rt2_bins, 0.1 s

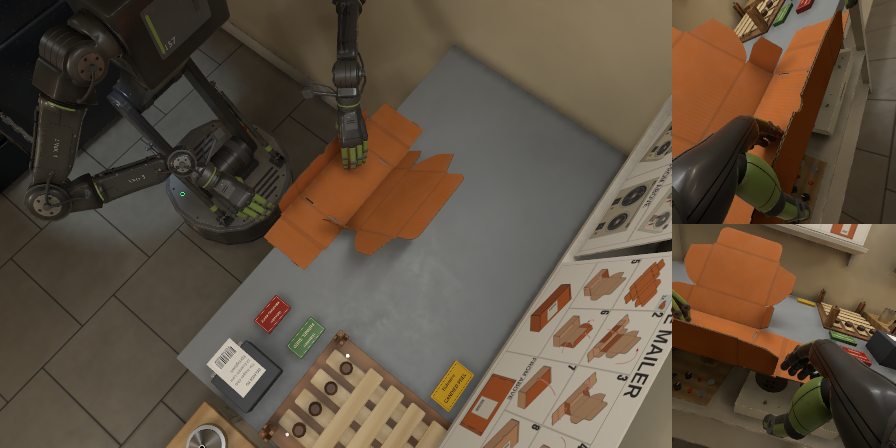R 394 -146 847, 29 37 -88, 96 -14 25, 62, tips 15 8 124, 21 86 125, 4 86 125, -12 86 122, -27 88 109. L 472 124 819, -3 3 -100, -73 68 4, 94, tips 15 5 124, 21 -103 125, 4 -105 125, -13 -103 122, -28 -102 103. Base. Camera 802 -403 1982, -17 27 -95, 80 60 3

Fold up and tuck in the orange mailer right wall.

0 135 136 127 127 129 127 91 128 128 128 128 128 128 128 128 128 128 128 128 128 128 128 128 128 128 128 128 128 2 128 128 128 128 128 128 128 128 128 128 128 128 128 128 128 128 128 128
